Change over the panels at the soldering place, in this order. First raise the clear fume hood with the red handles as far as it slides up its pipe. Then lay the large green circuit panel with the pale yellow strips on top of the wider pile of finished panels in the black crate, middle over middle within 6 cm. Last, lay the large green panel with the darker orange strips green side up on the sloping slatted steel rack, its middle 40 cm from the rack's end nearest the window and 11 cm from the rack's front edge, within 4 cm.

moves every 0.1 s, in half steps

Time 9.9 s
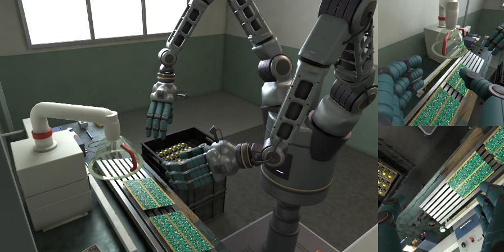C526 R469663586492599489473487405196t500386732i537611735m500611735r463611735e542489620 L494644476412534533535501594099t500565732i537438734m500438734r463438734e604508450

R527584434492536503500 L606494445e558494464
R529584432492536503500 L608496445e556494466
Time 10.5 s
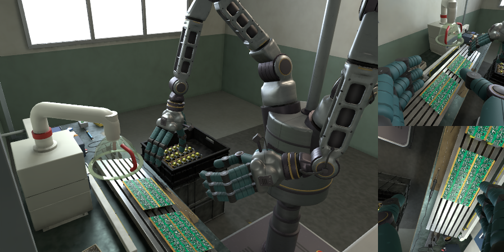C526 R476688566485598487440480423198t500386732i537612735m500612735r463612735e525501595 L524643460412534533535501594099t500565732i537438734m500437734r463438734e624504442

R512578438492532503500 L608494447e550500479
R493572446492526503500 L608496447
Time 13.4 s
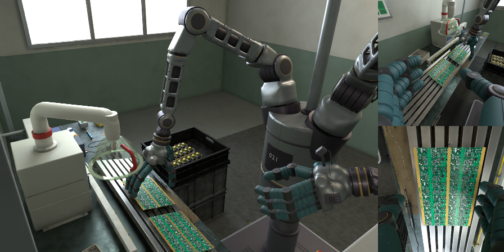C526 R456721540480597486419476447198t500386732i537612735m500612735r463612735e507530572 L564641439412534534536500593099t500565732i537438734m500437734r463438734e643503435

R476528483
R487524490 L502496502
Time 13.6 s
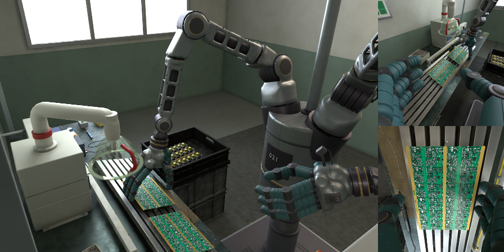C526 R453724539480597486419475447198t500386732i537612735m500612735r463612735e505534570 L565641439412534534536500593099t500565732i537438734m500437734r463438734e643503436

R493516495
R498508500
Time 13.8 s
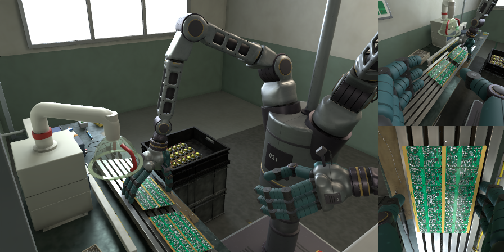C526 R453726538479597486419475447198t500386732i537612735m500612735r463612735e504536569 L565641439412534534536500593099t500565732i537438734m500437734r463438734e643503436

hold
hold
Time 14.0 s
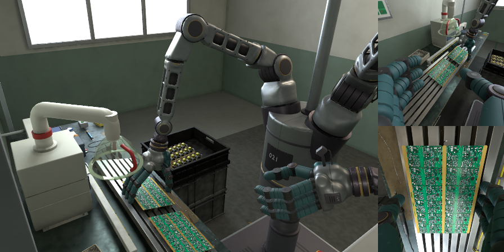C526 R453726538479597486419475447198t500386732i537612735m500612735r463612735e504536570 L565641439412534534536500593099t500565732i537438734m500437734r463438734e643503436

hold
hold
R498496502t500506500i500495500m500495500r500495500
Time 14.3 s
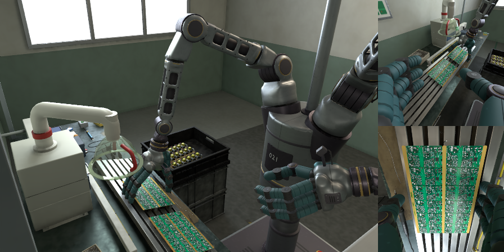C526 R453726538478597486419474447198t500386732i537612735m500612735r463612735e504536570 L565641439412534534536500593099t500565732i537438734m500437734r463438734e643503435

R496496503t500512500i500489500m500489500r500489500
Rt500512500i500489500m500488500r500488500
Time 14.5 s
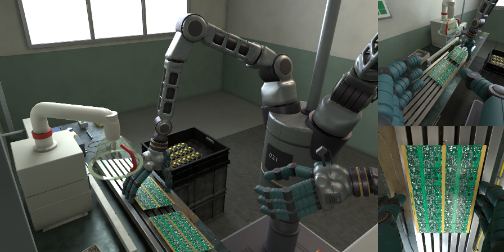C526 R452726538478597486419474447187t500391732i537606735m500607735r463607735e504536570 L565641439412534534536500593099t500565732i537438734m500437734r463438734e643503435

Rt500509500i500489500m500489500r500489500
Rt500505500i500489500m500489500r500489500
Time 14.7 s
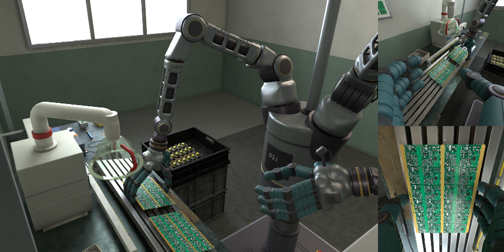C526 R452726538479597486419474447173t500398732i537600735m500599735r463599735e504536570 L565641439412534534536500593099t500565732i537438734m500437734r463438734e643503435

Rt500504500i500489500m500489500r500489500
Rt500506500i500496500m500496500r500496500
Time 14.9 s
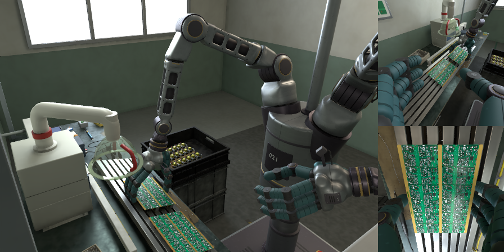C526 R452726539479597486419474447167t500399732i537593735m500593735r463593735e504536570 L565641439412534534536500593099t500565732i537438734m500437734r463438734e643503435

Rt500500501i500501500m500501500r500501500
Rt500507503i500499501m500499501r500499501
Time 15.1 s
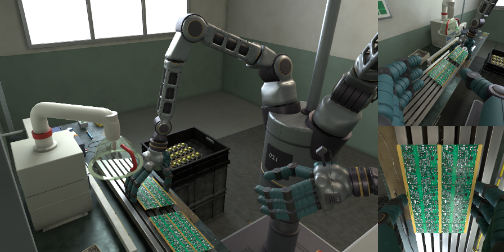C526 R452726539479597486419475447168t500398732i537594735m500594735r463594735e504536570 L565641439412534534536500593099t500565732i537438734m500437734r463438734e643503435

Rt500514504i500495501m500495501r500495501
Rt500516503i500492501m500492501r500492501
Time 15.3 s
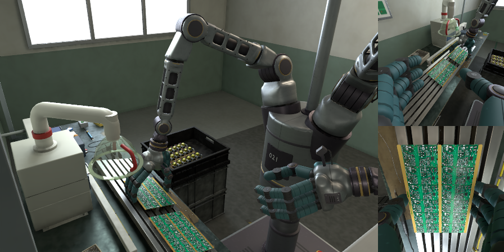C526 R453726539479597486419475447166t500399733i537593735m500593735r463593735e504536570 L565641439412534534536500593099t500565732i537438734m500437734r463438734e643503435

Rt500518502i500489501m500489501r500489501
Rm500489501r500489501
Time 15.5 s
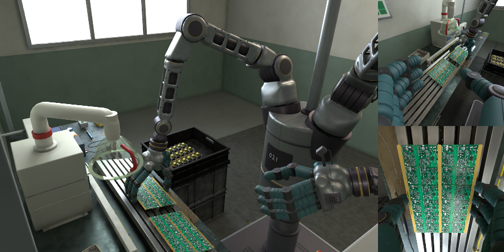C526 R452726539479597486419475447164t500399733i537592735m500592735r463592735e504536570 L565641439412534534536500593099t500565732i537438734m500437734r463438734e643503435

R502490502
R507480507498502502500t500518502
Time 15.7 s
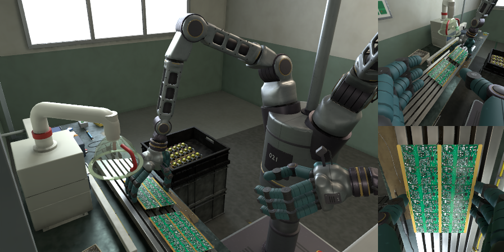C526 R453725539479597486419475447164t500399732i537592735m500591735r463591735e504536570 L564641439412534534536500593099t500565732i537438734m500437734r463438734e643503435

R518468516
R528458527500504500500
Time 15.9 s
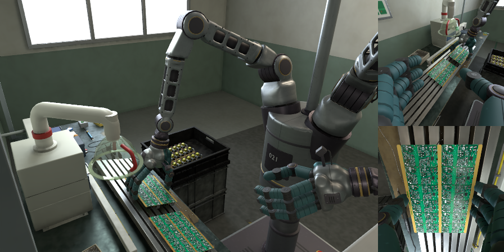C526 R454722541478597486419474448164t500399732i537592735m500591735r463591735e505533571 L564641439412534534536500593099t500565732i537438734m500437734r463438734e643503435

R545456546500510498500
R555462561499516496500
